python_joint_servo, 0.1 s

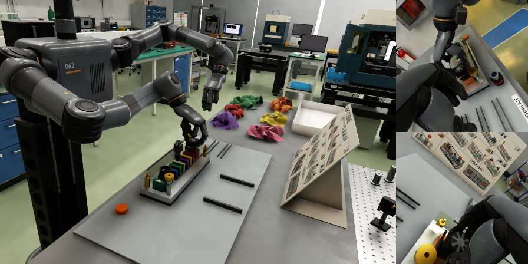R joints 71 21 -75 108 36 -95 94, 494 132 115, 0 0 -100, 100 4 0, 34, tips 17 24 123, 26 74 124, 6 74 124, -14 42 57. L joints 80 106 -79 114 139 -64 -65, 465 319 189, 0 0 -100, -17 99 0, 38, tips 17 -19 123, 26 -74 124, 6 -74 125, -13 -40 67. Torso joints 655. Base. Camera 888 -691 545, -38 83 -40, 89 44 7
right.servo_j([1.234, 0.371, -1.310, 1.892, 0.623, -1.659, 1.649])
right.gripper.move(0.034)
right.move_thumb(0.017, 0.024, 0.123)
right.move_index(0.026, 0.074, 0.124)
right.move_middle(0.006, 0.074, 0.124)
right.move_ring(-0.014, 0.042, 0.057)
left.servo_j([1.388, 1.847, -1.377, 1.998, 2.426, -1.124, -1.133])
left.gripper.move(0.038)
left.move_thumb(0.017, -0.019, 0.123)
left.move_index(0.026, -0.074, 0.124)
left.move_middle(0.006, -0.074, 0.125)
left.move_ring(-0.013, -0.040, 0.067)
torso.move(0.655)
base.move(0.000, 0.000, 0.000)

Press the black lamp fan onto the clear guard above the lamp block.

right.servo_j([1.234, 0.372, -1.310, 1.894, 0.623, -1.660, 1.649])
right.gripper.move(0.019)
right.move_thumb(0.021, 0.054, 0.113)
right.move_index(0.025, 0.057, 0.120)
right.move_middle(0.006, 0.058, 0.119)
right.move_ring(-0.013, 0.043, 0.056)
